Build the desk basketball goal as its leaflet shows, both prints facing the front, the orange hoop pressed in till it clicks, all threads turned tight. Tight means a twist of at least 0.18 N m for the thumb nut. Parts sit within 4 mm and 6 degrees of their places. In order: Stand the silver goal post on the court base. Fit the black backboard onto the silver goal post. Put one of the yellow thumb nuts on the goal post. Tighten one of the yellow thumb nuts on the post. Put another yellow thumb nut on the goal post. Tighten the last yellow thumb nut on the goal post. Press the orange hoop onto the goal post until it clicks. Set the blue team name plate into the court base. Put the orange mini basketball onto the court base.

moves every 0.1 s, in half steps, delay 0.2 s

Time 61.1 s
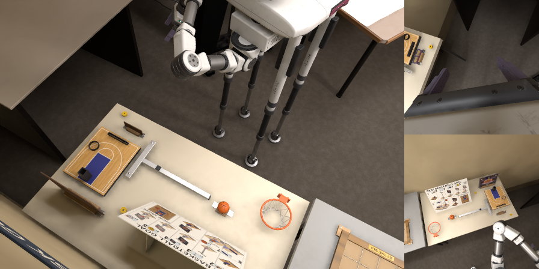C560 R462746529442581491495507600110e489710445

hold
R500496500
R500484500e500486500
R500470500e500470500
R500456500e500458500
R500448500e501452501
R500448500e501452501
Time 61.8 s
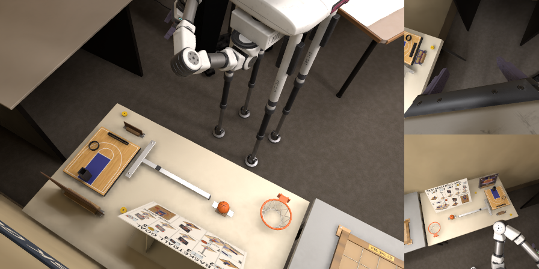C560 R462741529442581491495507600110e489707445

R500454500e500454500
R500456500e500456500
R500458500e500456500
R500458500e500456500
R500456500e500456500
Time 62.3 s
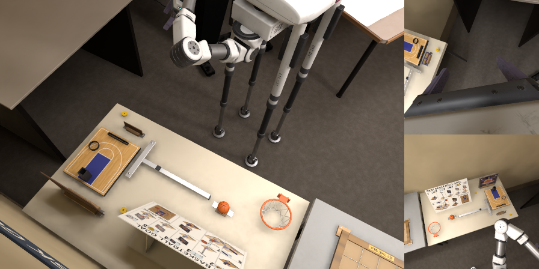C560 R462728529442581491495507600110e489695445

R500458500e500458500
R500460500e500458500
R500468500e499460499
R500480500e499472499
hold
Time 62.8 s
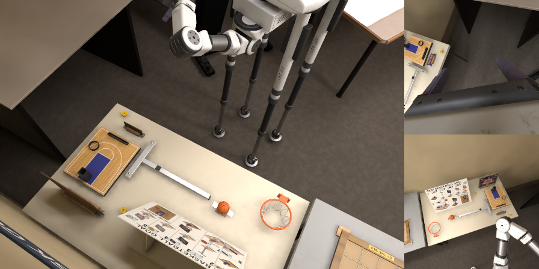C560 R462717529442581491495507600110e489683445

hold
hold
hold
hold
B502502500
R500500500 B506507500
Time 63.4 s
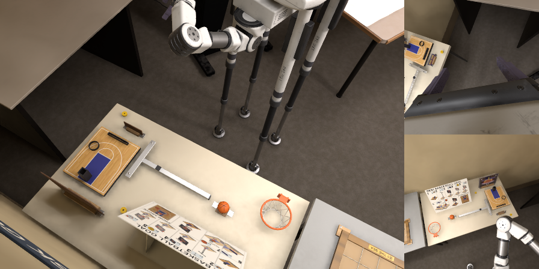C560 R462716529442581491495507600110e489680445

B513514500
B520521501
B527527501
B532533501
B536537501
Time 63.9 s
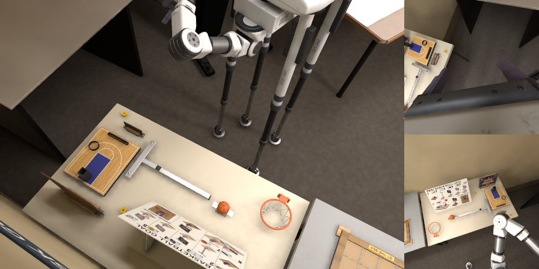C560 R463716520442581491494508600110e489680438

B538540501
B539541501
B539541501
B538540501
B535537500
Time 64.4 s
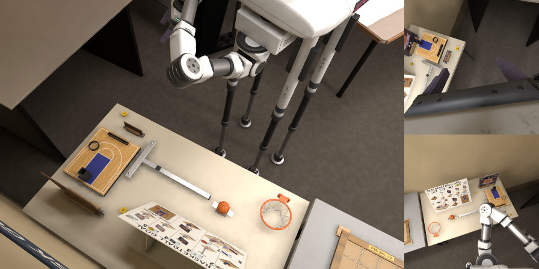C560 R463716492442581490494507600110e489680411

B531532500
B526527501
B520521501
B513514500
B506506500
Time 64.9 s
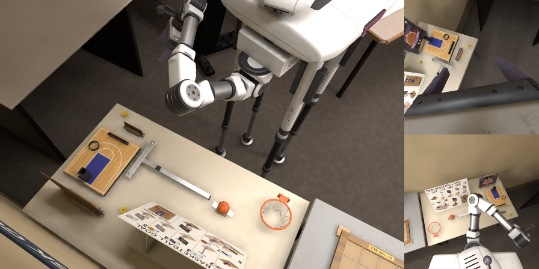C560 R463716467442581490494507600110e490680385

hold
hold
hold
hold
hold
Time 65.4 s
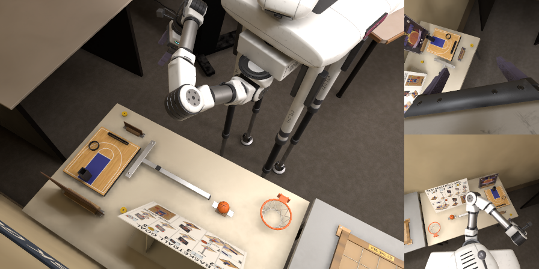C560 R463716464442581490494508600110e490680380

hold
R494508483501504499500
R487518461501508499500
R477530436503512497500
R471538419503516494500e571560408
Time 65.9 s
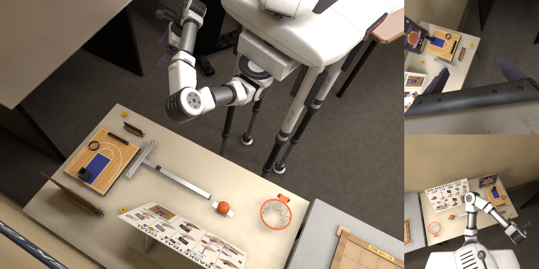C560 R462717462443582492496507600110e490681379

R469542409503518494500e589564405
R470542405503518494500e587584414
R472546406503520494500
R473550405501522493470
R476548405501522493500
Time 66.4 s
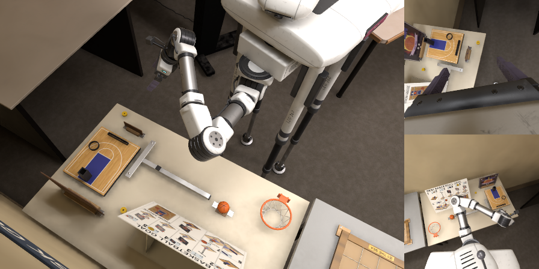C560 R455727440446584502511504599110e507699357

R480550406501522493460
R486558411501520493460
R493566415500518494460
R502574421500516494460
R510580427498514496473
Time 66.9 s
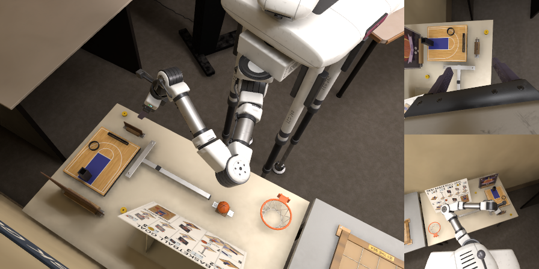C560 R450741416453588513530502595085e529724345

R512584430498510496500
R514586431498510496500
R514584431498510496500
R514582431498510496500
R513576439500510497500
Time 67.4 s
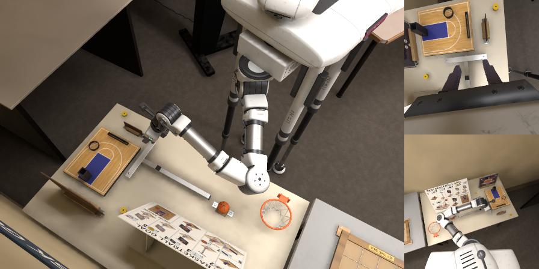C560 R452763398459589518542501591050e548742345

R512566446500508497500
R509550457500506497500
R506536470500504497500
R502520483499502499500
R501508493
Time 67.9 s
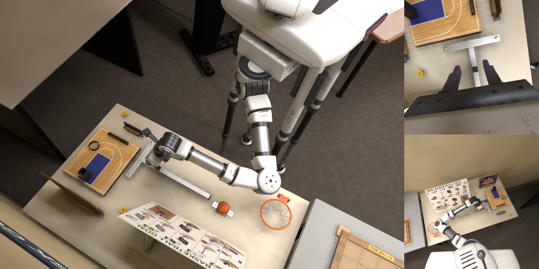C560 R455780383463590521548500588050e561751348

hold
hold
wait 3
R503506500497502494500
R507512498492502488500
R511518497489500479500e468478490
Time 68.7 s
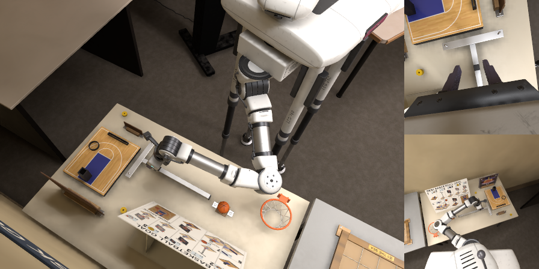C560 R455782382463591521549500587050e562752349

R515522495485500472500
R517526494483500468500
R517526494482500467500
R518526495482500467500
R520526493482502467500
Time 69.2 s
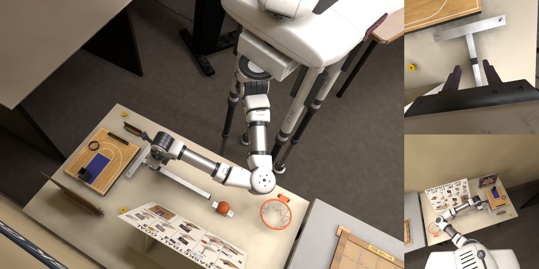C560 R459787381482598511549500587050e554745346

R518524495483502468500e445456495
R517522494483500468500e445442495
R515520495485500472500e448438498
R511522497488500478500e452446502
R507530498491500486500e466476504
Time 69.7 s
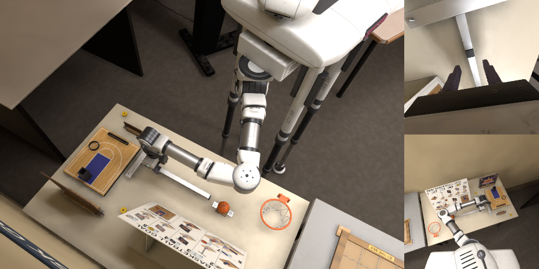C560 R463793379511599494550499587050e539734344

R504538498494500492500e480500504
R501540499e492516503
R500534500
R500522500
hold
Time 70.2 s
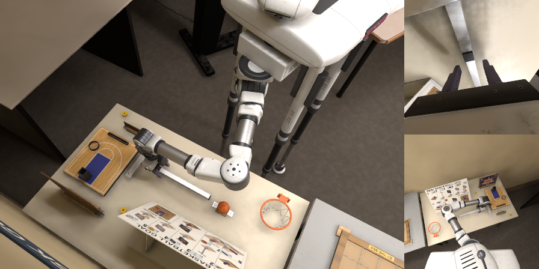C560 R465802378523596487550500587050e531729345

R500502500
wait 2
R500500500500500500460
R500500500500500500460
R500500500500500500460
hold
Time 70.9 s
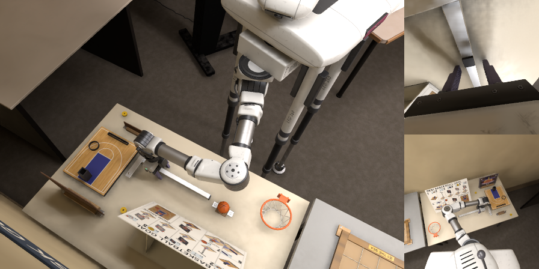C560 R465805378523597487550500587050e531730345

R500500500500500500460
R500500500500500500472
hold
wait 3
R500476500
R499450501
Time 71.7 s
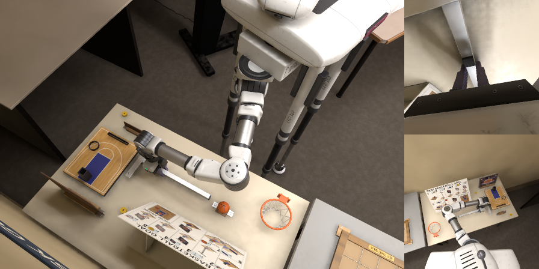C560 R465805378523597487550500587020e531730345

R488422508502496504500
R475410515503488508500e493448499
R456422525505478513500
R439444534508470515500
R431458537508468518500
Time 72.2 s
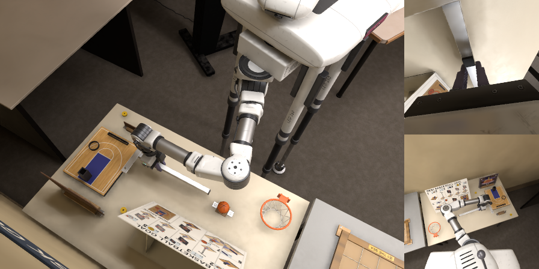C560 R463791380520597489546500589020e531723345

R431460537507468520500
R432460536505466521500e468474511
R432458536502466521500e468474511
R431454534502468521500
R428450532501468520500
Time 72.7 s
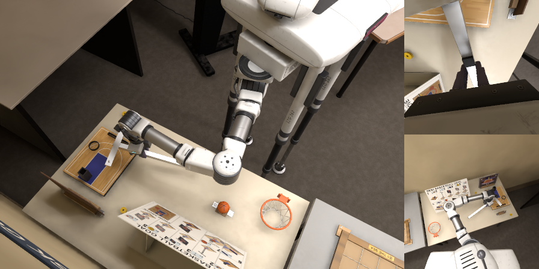C560 R446779389506600499518500598020e523718347

R428446529500466521500
R428440529497466521500
R426436527497466521500
R426434527495468520500
R426432527495468520500
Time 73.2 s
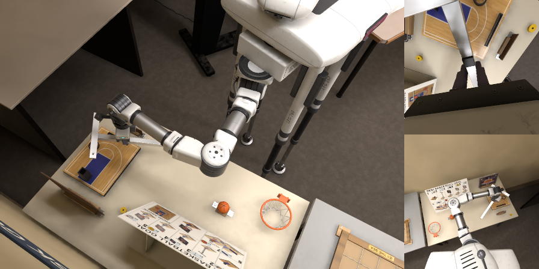C560 R427765397487599498487501599020e512712352

R426432527494468519500
R429438524491466519500
R432448524491466519500
R439462523488466519500e452476546
R444476522487468518500
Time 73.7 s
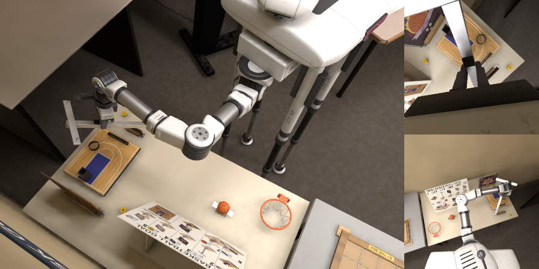C560 R407748404472595486458501591020e499702362

R449488521488468516500
R451494521487466515500
R454498520485466513500
R454500520484468515500
R458500519485470513500
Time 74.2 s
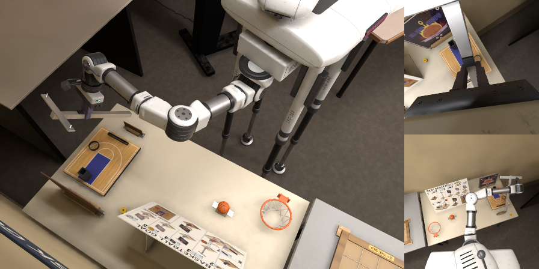C560 R392742409465587467432501573020e486697375

R464498516486472509500
R472498513489478506500
R481498509492486506500
R490500505496492504500
R496498502499496501500
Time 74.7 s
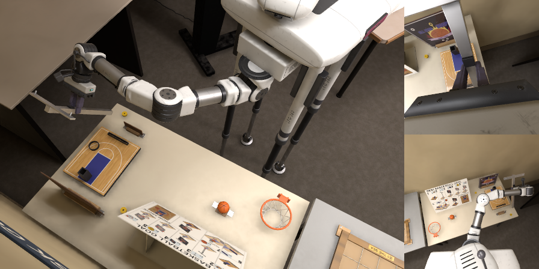C560 R382742414467578447415501553020e474697392

hold
hold
hold
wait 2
R500494492492500503500
R499488480482502505500
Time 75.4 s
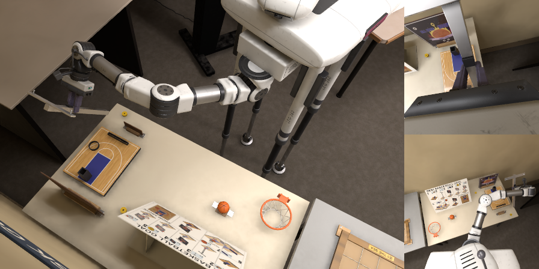C560 R380742414468577444413500550020e473697394

R500482467472502507500
R500476459468502509500
R498472455464502510500
R499470453461502510500
R499470453461502510500
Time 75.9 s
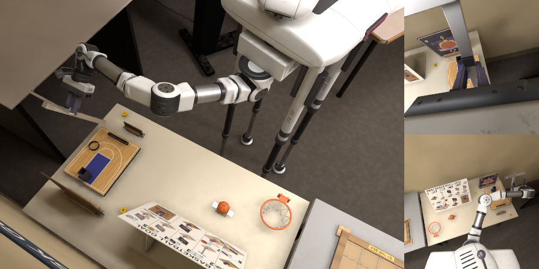C560 R380739408464564432414505551020e474694394

R498470455461504510500
R498472455461504510500
R499470456461502510500
R501470457462502512500
R500472459464502510500
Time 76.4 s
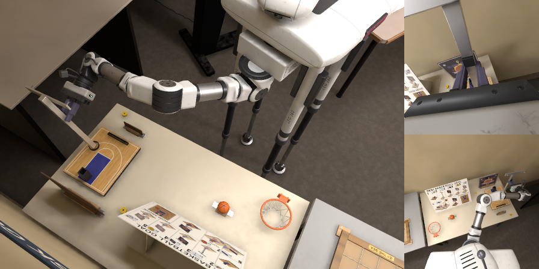C560 R380731396456533416415515550020e476690393

R500478465468502509500
R500490473475502507500
R501510484485500505500
R501530493493500502500
R499532499
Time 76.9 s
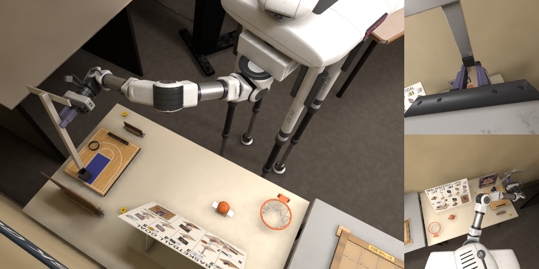C560 R379726386453503412414522546020e477688393

R499522501
R499514504
R499510507
R498506511
R498506511503500500500
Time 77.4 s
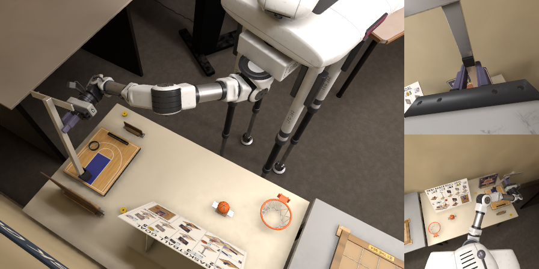C560 R379732386453500412414523546020e475692393

R501502496511500502500
R506496473520500505500
R511494453527500509500
R512496446530502509500
R513500444530502509500
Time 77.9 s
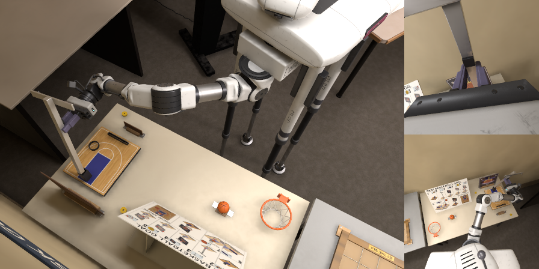C560 R380732385453503412414520546020e476692392

R513504447527502509500
R509508454523500507500
R507512463520500505500
R502514477513500504500
R499514489
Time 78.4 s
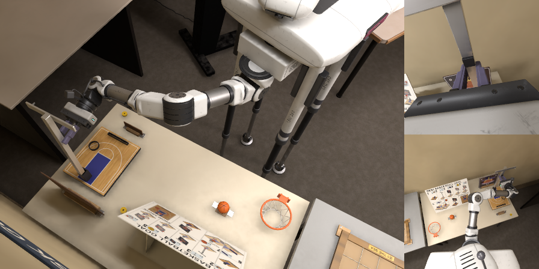C560 R383729372452520415413503549020e485688380

hold
hold
hold
R497500497
R498486496
R499470499
